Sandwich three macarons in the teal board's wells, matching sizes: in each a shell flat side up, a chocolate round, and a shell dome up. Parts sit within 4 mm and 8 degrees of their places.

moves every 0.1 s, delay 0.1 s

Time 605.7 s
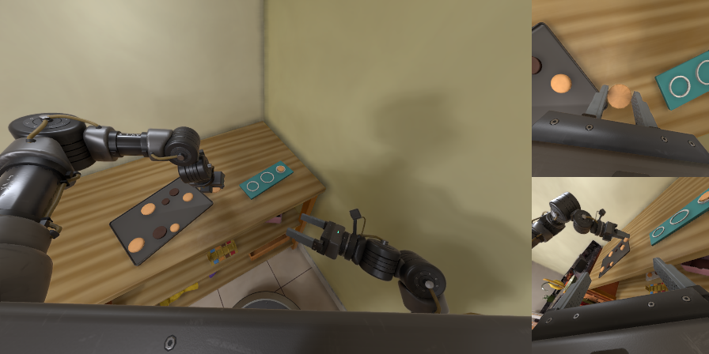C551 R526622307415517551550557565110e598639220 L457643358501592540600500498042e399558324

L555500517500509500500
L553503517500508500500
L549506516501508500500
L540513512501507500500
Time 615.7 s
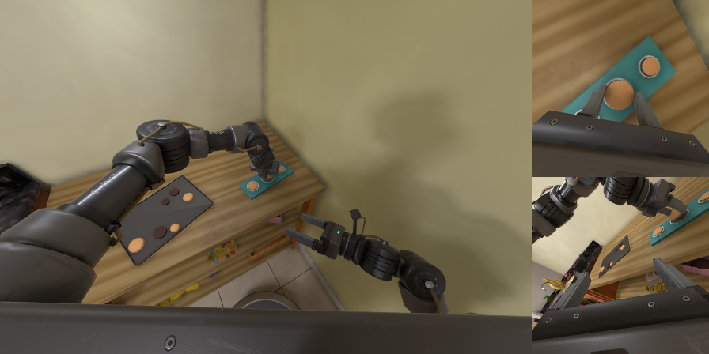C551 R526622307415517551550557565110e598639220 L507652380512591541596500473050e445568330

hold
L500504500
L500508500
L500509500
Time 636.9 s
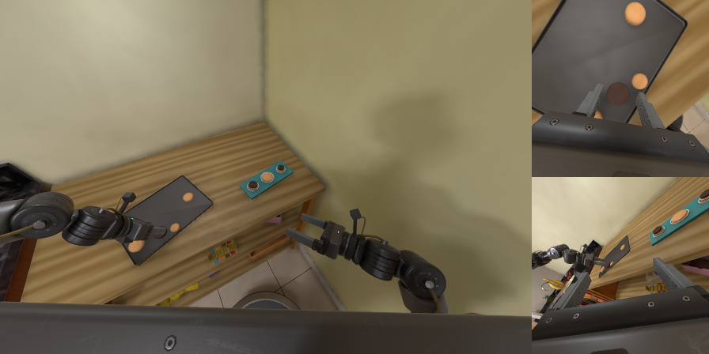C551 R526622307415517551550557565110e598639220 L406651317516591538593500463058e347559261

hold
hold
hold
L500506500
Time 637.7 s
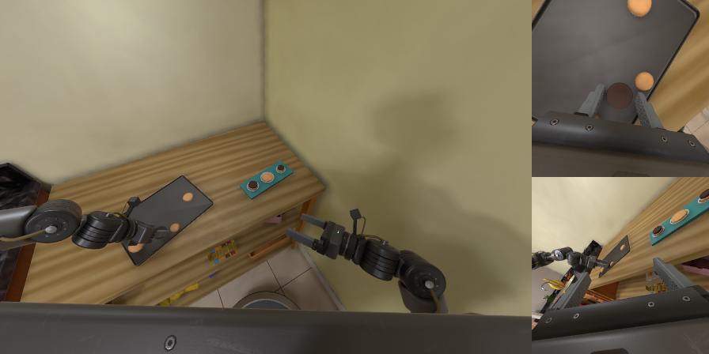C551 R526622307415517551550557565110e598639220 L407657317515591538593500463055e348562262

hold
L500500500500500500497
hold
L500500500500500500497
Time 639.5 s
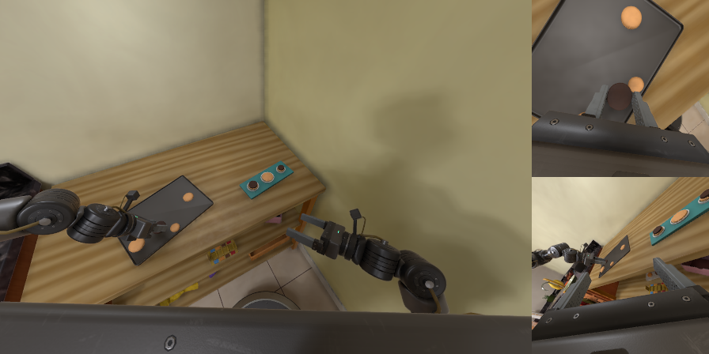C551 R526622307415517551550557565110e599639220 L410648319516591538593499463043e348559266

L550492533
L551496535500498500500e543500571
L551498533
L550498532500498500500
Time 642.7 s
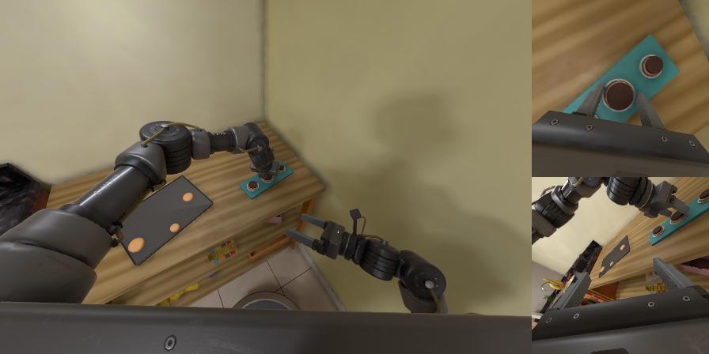C551 R526622307415517551550557565110e598639220 L507653381512591539596500473059e446568330

hold
L499491499
L496481497500499500500
L484474490501496500500
L470476480501493500486
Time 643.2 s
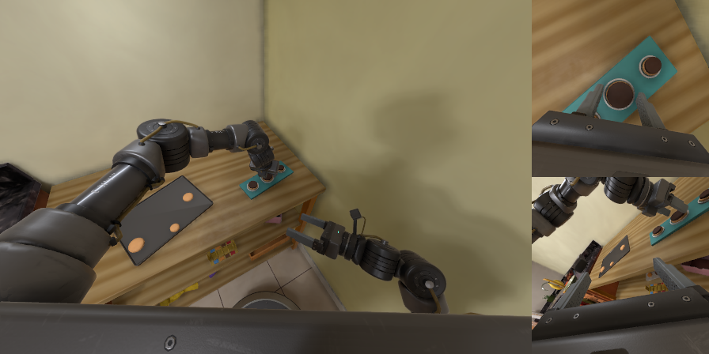C551 R526622307415517551550557565110e598639220 L506650380511591539596500473059e445566331

L458484473501490501500
L453491469501489500500
L451497468501488500500e462491497
L450500467501487500500e467478498
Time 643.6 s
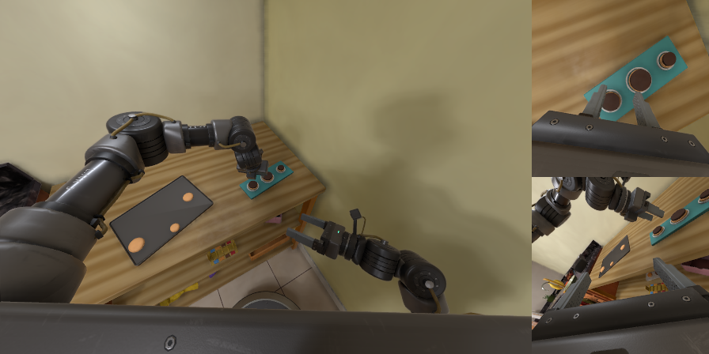C551 R526622307415517551550557565110e598639220 L493643371506591542599500484045e431563331

L451501467501487501500e474472499
L450501466500487501500e477474497
L451501466500487501500e481476497
L449501466500487501500e480480496
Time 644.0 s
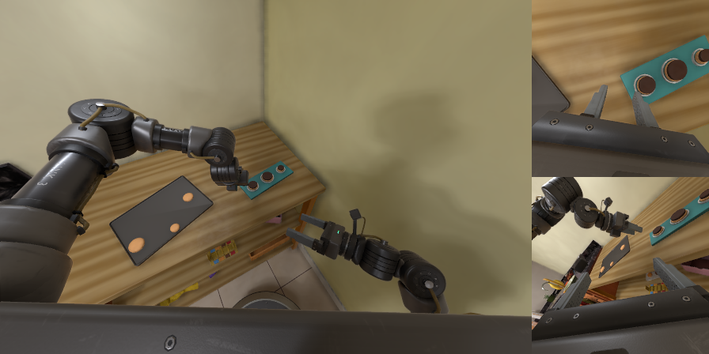C551 R526622307415517551550557565110e598639220 L473643358499590544600500501045e419554330

L450500467501487500500e478486495
L450501466501487500500e481487495
L451501466501488500500e484486495
L450500467501488501500e483490494
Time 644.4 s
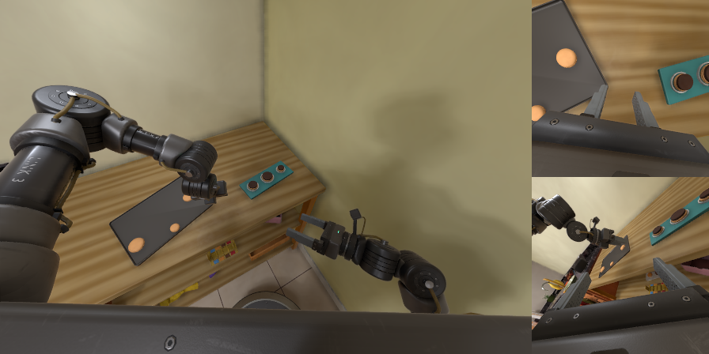C551 R526622307415517551550557565110e598639220 L451643344491589545598500521045e409546328

L450501467501487501500e482496493
L451502467501487501500e484497493
L452504467501487501500e487495495
Re500499499 L455507469501488501500e486501494
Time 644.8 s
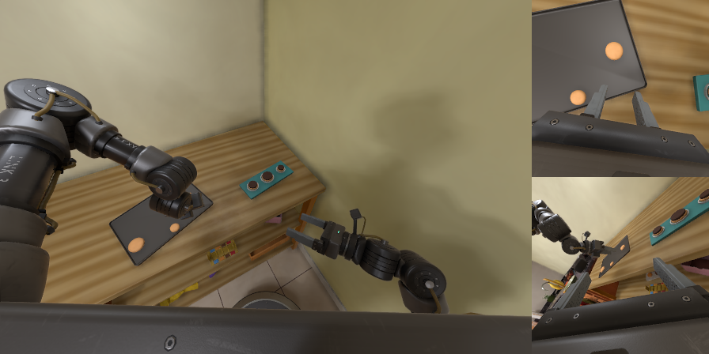C551 R526622307415517551550557565110e598639220 L434643332484588544594500535045e403545325

L464513474500491501500e486512494
L473520481500493501500e486521494
Re501500501 L486517492e491517496
L494516497e496515498
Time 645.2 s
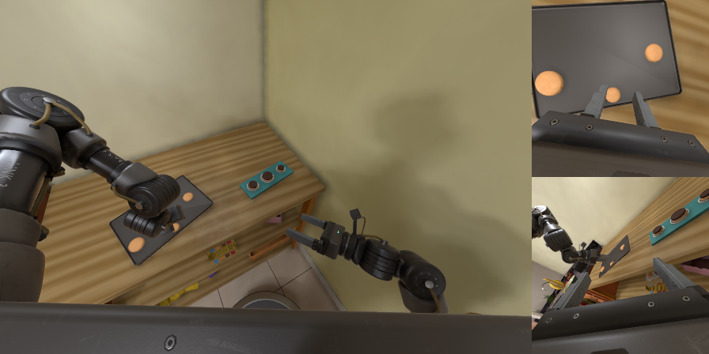C551 R526622307415517551550557565110e598639220 L419648322477588542588500547045e397549323

L499510499
hold
hold
hold
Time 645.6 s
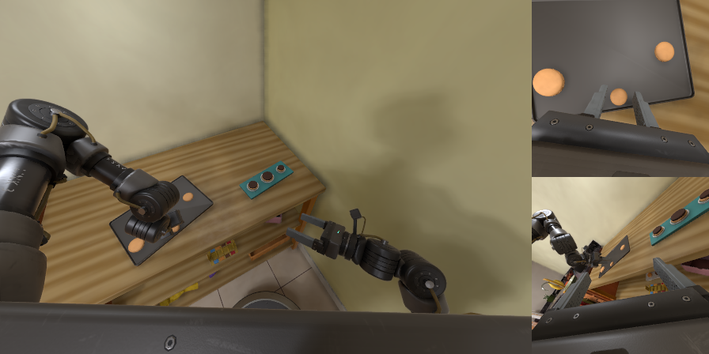C551 R526622307415517551550557565110e598639220 L417652321477588542588500548045e396552322

hold
L501507500
L502513499
L502515499
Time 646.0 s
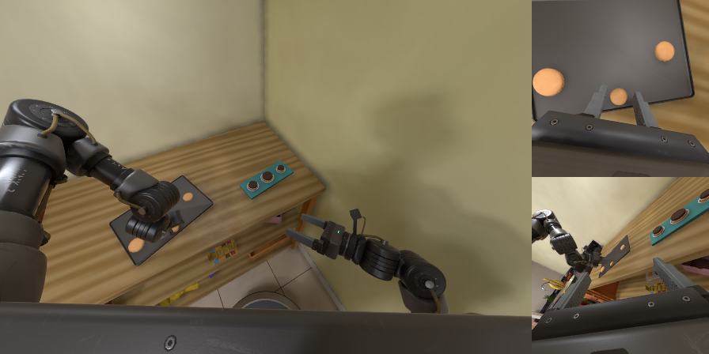C551 R526622307415517551550557565110e599639220 L417653322477588542588500548045e396553322

L501511500
hold
hold
L500500499
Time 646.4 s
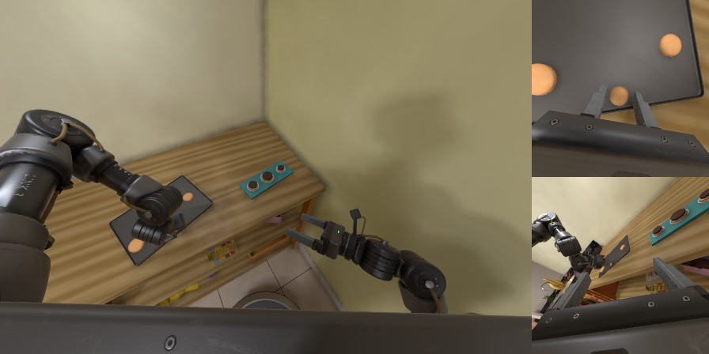C551 R526622307415517551550557565110e599639220 L418657321477588542588500548045e396557322

L500500499500500499491
hold
L500500500500500500500
hold
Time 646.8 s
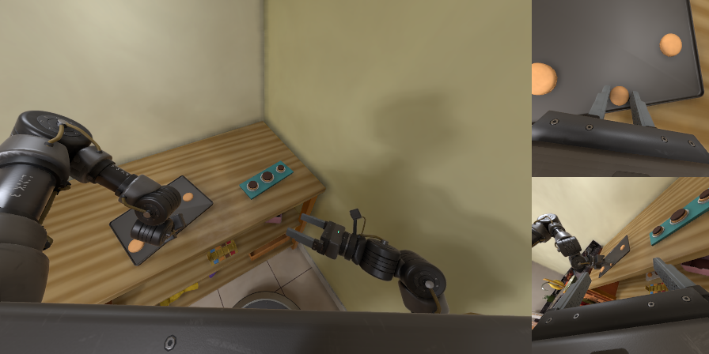C551 R526622307415517551550557565110e598639220 L418657321477588542588499548036e395557321

hold
hold
hold
hold
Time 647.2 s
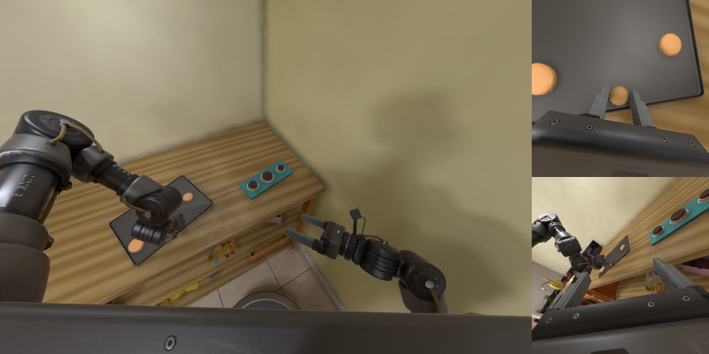C551 R526622307415517551550557565110e598639220 L418657321477588542588500548036e395558322

L499500500500500500497
L500500500
hold
hold
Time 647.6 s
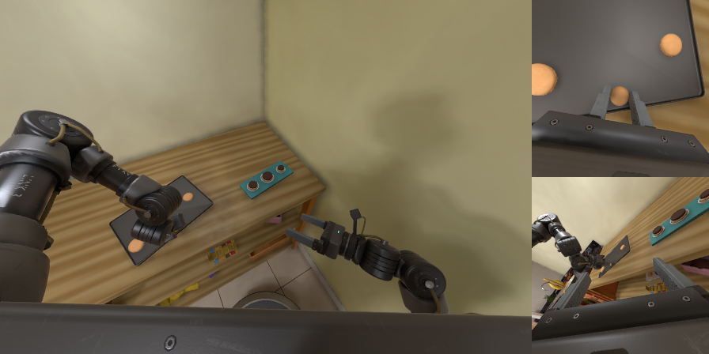C551 R526622307415517551550557565110e598639220 L418658321477588542588500548033e395558322

hold
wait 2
L500492500
L501482501
L508470505500502500500
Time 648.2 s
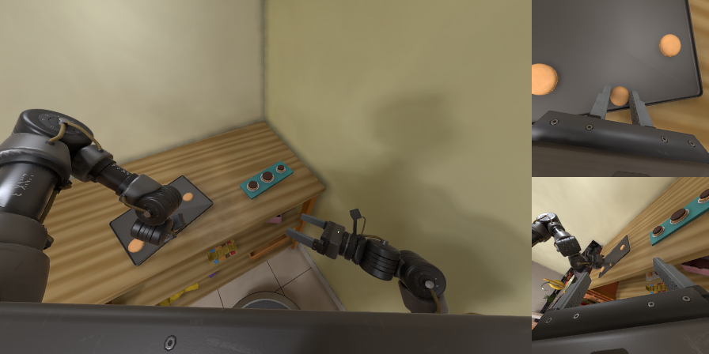C551 R526622307415517551550557565110e599639220 L418656321477588542588500548033e396557322

L517464511500505500500
L530468521500508500500
L541477529500510500500e524474509
L547488534500511500500e528483510
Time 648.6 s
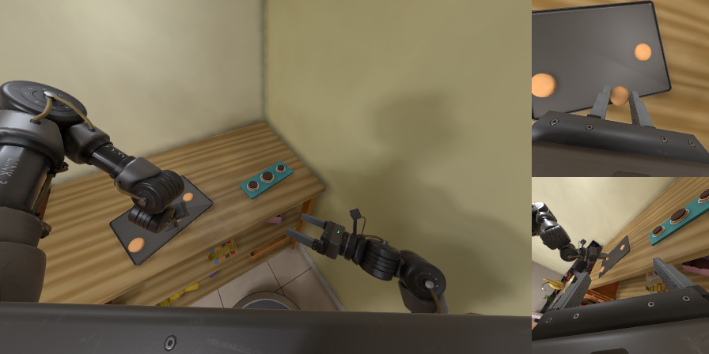C551 R526622307415517551550557565110e598639220 L426643327480588544591500541033e400545325

L548495535500511500500
L549498535500511500500
L549499534500511500500
L549498534500511500500
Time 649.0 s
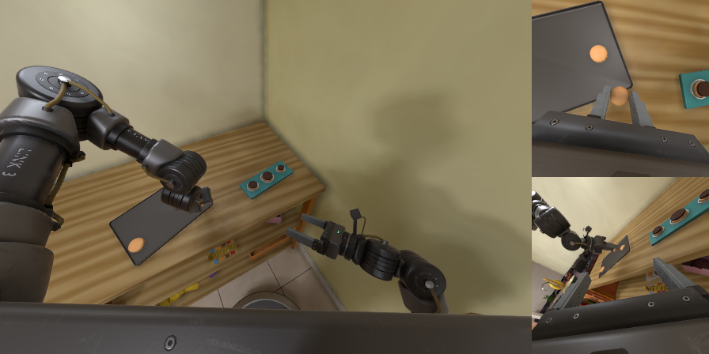C551 R526622307415517551550557565110e598639220 L446641340487588546596500527033e411541328

L549498534500511499500
L549499534500511499500e523500505
L548499533500511499500
L548499533501511500500
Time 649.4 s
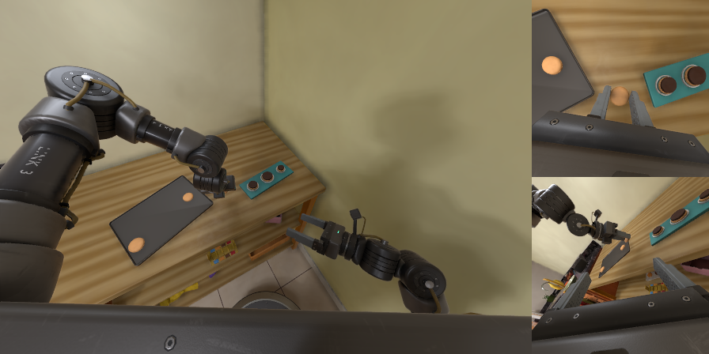C551 R526622307415517551550557565110e598639220 L465641354494588547599500512033e421542330

L549499534501511500500
L549499534501511500500
L549498535500511499500
L549498534500511499500e535503502
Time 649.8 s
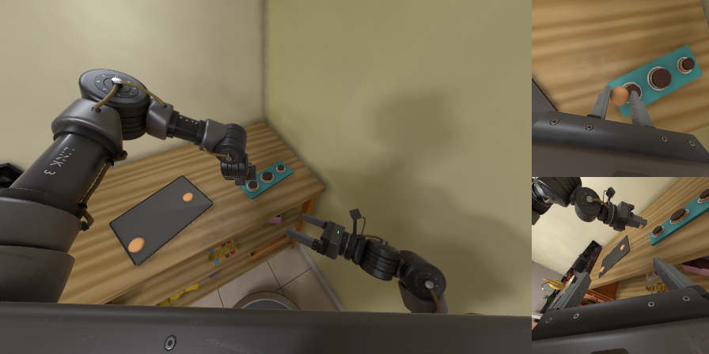C551 R526622307415517551550557565110e598639220 L485640367501588548600500497033e432543332

L548498534500511500500
L549498534501511500500
L549500533501511500500
L547502533501511499500
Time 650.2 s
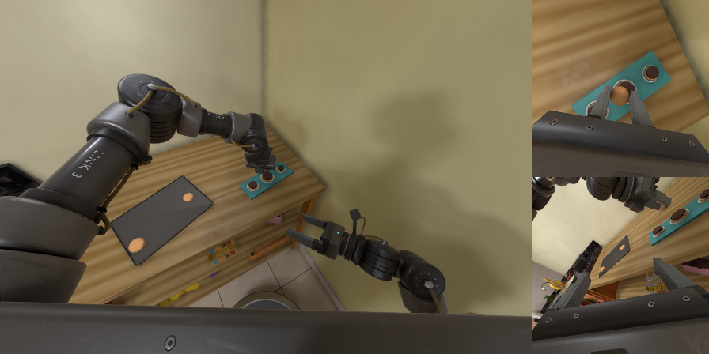C551 R526622307415517551550557565110e598639220 L505640380508588547598500482033e447546332

L544506531500510499500
L536512526500508500500e537527490
L526517518501506500500
L513519509
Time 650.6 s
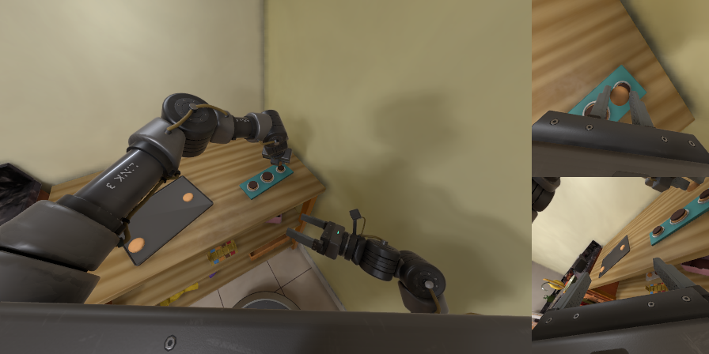C551 R526622307415517551550557565110e598639220 L522644392515588545595500469033e466556328

L504517504
L499510501500500500500
hold
hold
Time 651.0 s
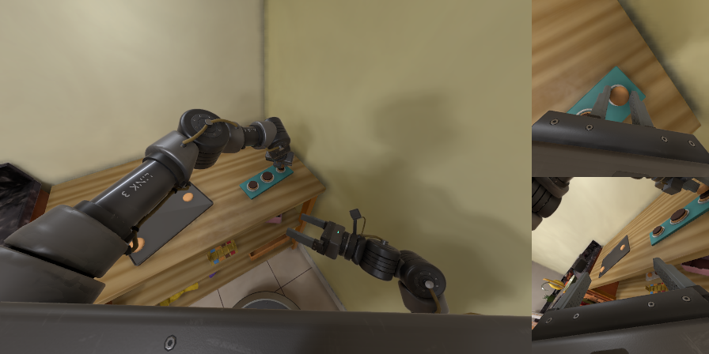C551 R526622307415517551550557565110e598639220 L524648393516588545595500468033e469560327

L500500500
hold
L500503500
L499507500
L500509499
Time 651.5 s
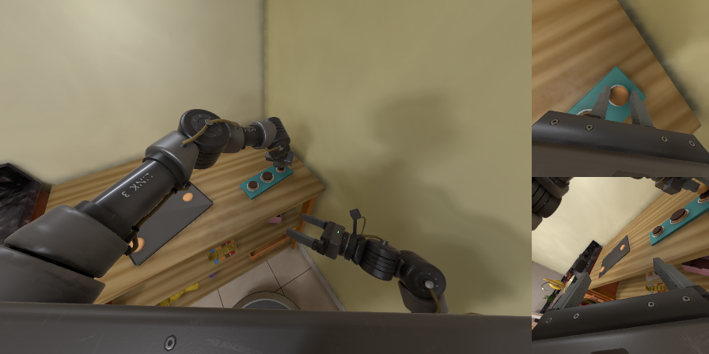C551 R526622307415517551550557565110e598639220 L523649393515588545595500468033e469560327

L500507500
L500504500500500500512
hold
hold
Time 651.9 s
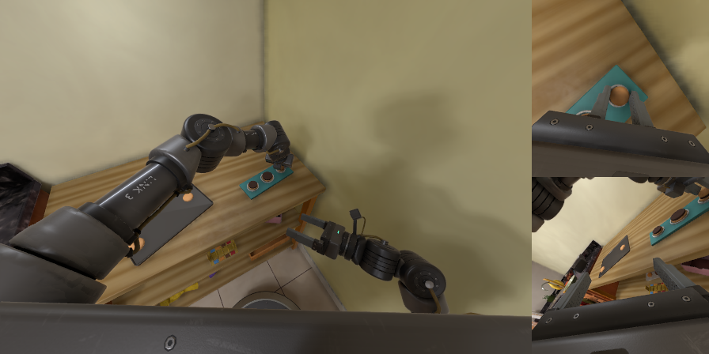C551 R526622307415517551550557565110e598639220 L523651393516588545595500468033e470563326

hold
hold
hold
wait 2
L499490499
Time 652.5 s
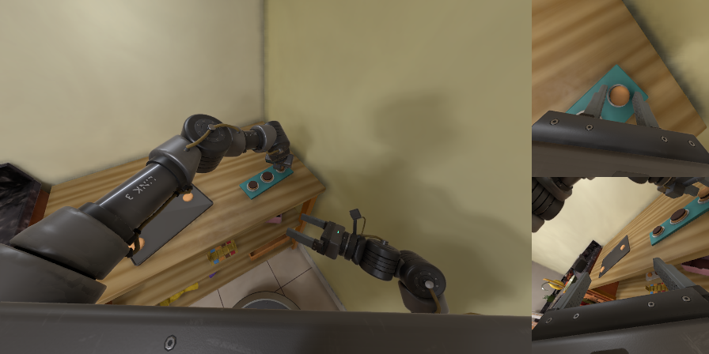C551 R526622307415517551550557565110e598639220 L523652393516588545595500468045e470563326

L495481498
L481475494500498500500
L465478487499497500508
L452485483499496500500
